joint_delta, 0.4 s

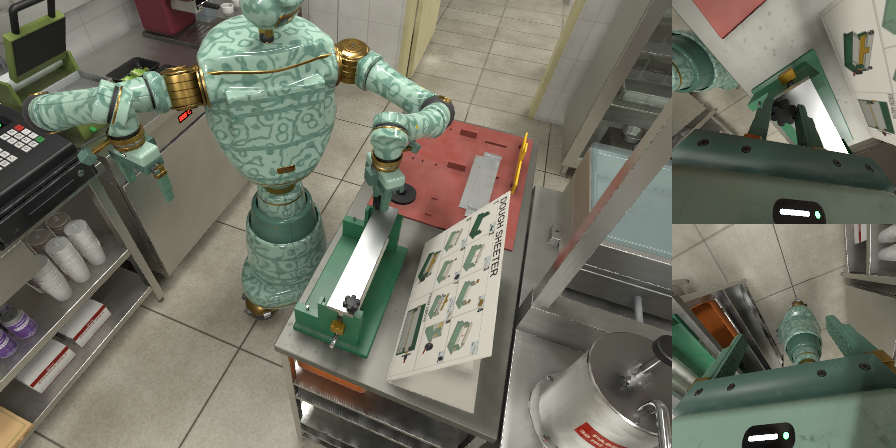R joints 121 77 -86 121 -126 141 -137, 359 -358 1140, 0 0 -100, -77 -64 0, 110. L joints 88 31 -64 95 141 -145 -149, 502 161 1060, 0 0 -100, 100 3 0, 32. Torso joints 321. Base. Camera 1132 -193 1780, -62 23 -75, 33 94 1

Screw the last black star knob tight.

L503500496497498507515520 B500500500
